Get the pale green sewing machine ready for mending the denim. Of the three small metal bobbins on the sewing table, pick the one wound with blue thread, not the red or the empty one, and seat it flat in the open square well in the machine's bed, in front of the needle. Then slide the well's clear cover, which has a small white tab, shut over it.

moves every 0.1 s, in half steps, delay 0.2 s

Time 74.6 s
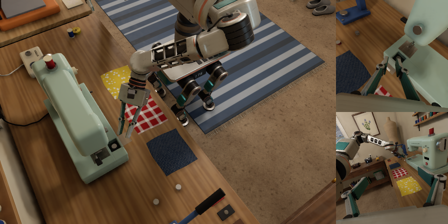C557 R437686516539511409408510462144e418743630 L465724375473571435408500538024e557638413

L525536514
L508528505
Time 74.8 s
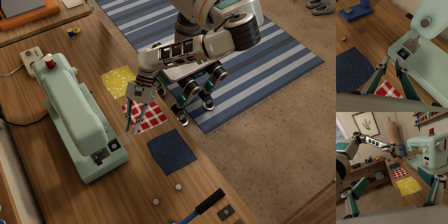C557 R437686516539512409408510462144e418743630 L470726378473571435408500538024e561638412

hold
L500506500
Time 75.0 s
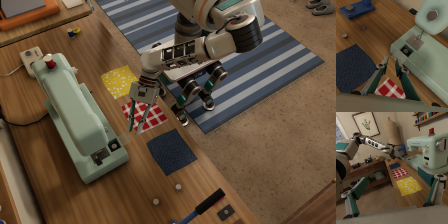C557 R437686515539512409408510462144e418743630 L471729378473571435407500538024e561640412

hold
hold
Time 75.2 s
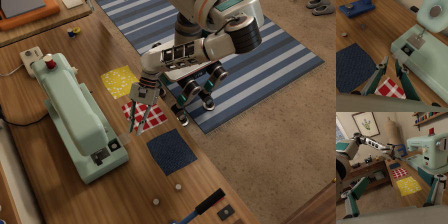C557 R437686516539512409408510462144e418743630 L471730378473571435407500538024e560640412

L491502493500500500476
L479504486
L468504479
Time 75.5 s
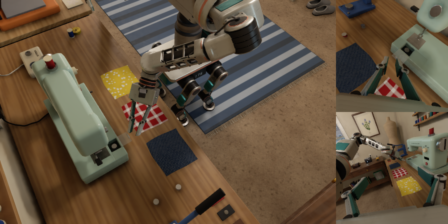C557 R437686516539512409408510462144e418743630 L471730378473571435407500538024e560640412

L462504475
L458502475
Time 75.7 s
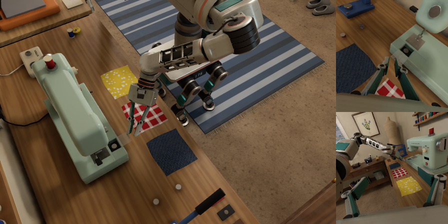C557 R437686516539512409408510462144e418743630 L468730377473571435407500538000e558640411

L458500475500500500500
L460500475
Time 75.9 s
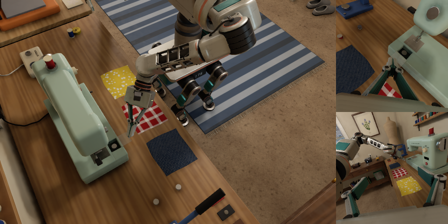C557 R437686515539512409408510462144e418743630 L465731374473571435407500538000e555640411

L462500475
L466500477
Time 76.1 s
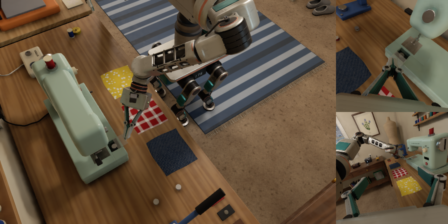C557 R437686516539512409408510462144e418743630 L462731372474571435407500538000e551641412

L471500482
L477500486
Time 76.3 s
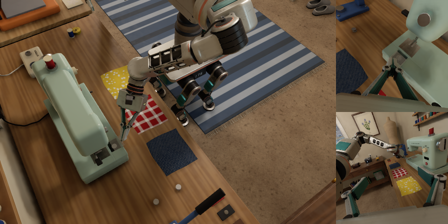C557 R437686516539512409408510462144e418743630 L459731370474571435407500537000e549641412

L483498491
hold
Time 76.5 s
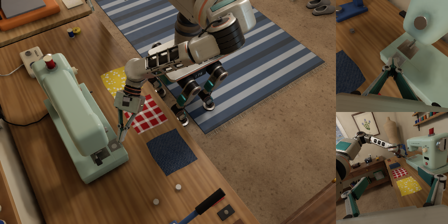C557 R438686516539512409408509462144e418743630 L457731369474572435407500537000e547641412

L492498495
L507496507
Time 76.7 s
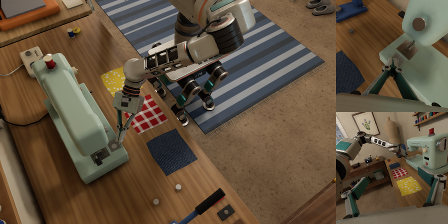C557 R438686516539512409408509462144e418743630 L457730369474572435407500537000e546641412

L527490518
L542480527
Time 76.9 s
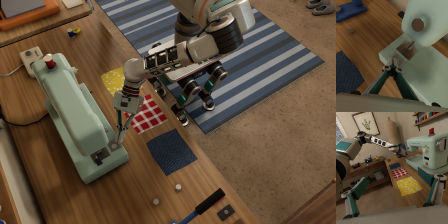C557 R437686516539512409408510462144e418743630 L457730369474572435407500537000e547641412

L548472528
L534476521
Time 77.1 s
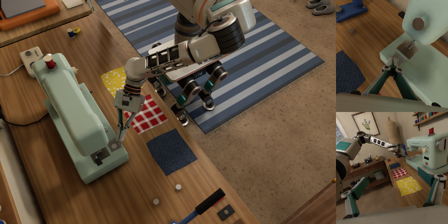C557 R437686515539512409408510462144e418743630 L460729371474571435407500538000e550640412

L519488512
hold
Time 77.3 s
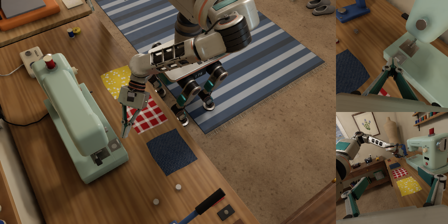C557 R438686516539511409408509462144e418743630 L463726373473571435407500538000e554639412

hold
hold
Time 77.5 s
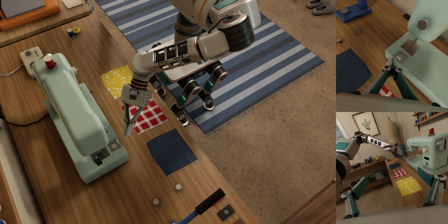C557 R437686515539512409408510462144e418743630 L464726374473571435407500538000e555638412

hold
L515480513500500500540
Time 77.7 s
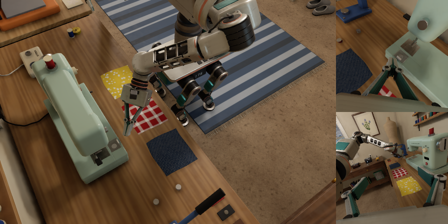C557 R437686516539512409408510462144e418743630 L464726374473571435407500538000e555638412

L530458528500500500540
L547432544500500500540
L556422551500500500540
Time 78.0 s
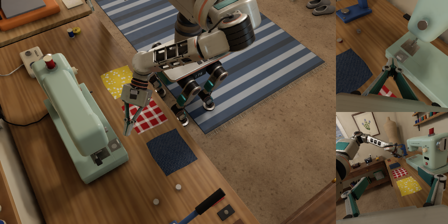C557 R437686515539512409408510462144e418743630 L465725375474571435407500538000e558637413

L554424550500500498540e571474520
L547436544500498498540e559480517
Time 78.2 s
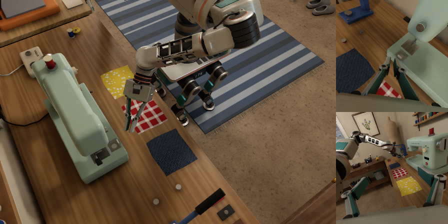C557 R437686516539512409408510462144e418743630 L469719378473571435407500538037e564634415

L532458529502498498540e537486513
L517478515502498498540
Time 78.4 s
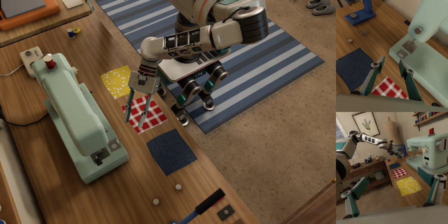C557 R437686516539511409408510462144e418743630 L473712383473571435408500538067e569632416

L506494504500500500540
L502498502500500500536
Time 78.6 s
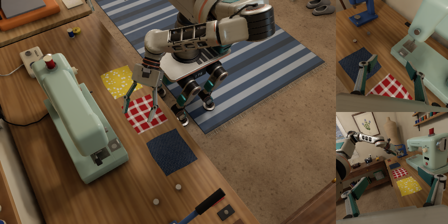C557 R437686516539511409408510462144e418743630 L476709385474571435407500538099e571631417

hold
hold
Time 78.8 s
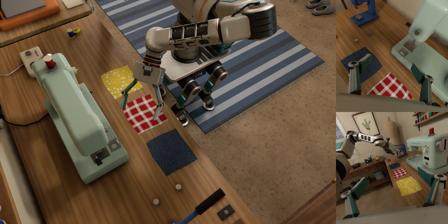C557 R437686515539512409408510462144e418743630 L476709385474572435407500538142e572631417

hold
hold
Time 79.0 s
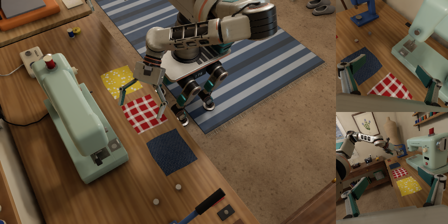C557 R437686515539512409408510462144e418743630 L477708385474571435407500537144e572631417

hold
hold
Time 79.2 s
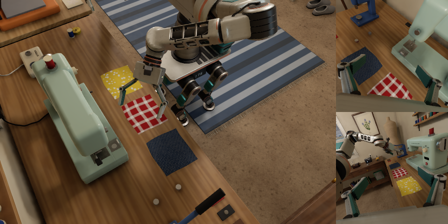C557 R437686515539512409408510462144e418743630 L477708385474572435407500537144e572631417

hold
hold
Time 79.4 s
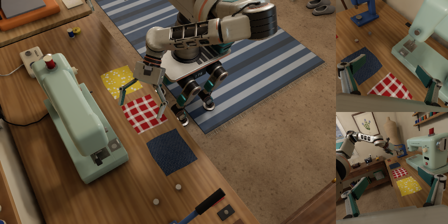C557 R437686515539512409408510462144e418743630 L477708385474572435407500537144e572631417

hold
hold
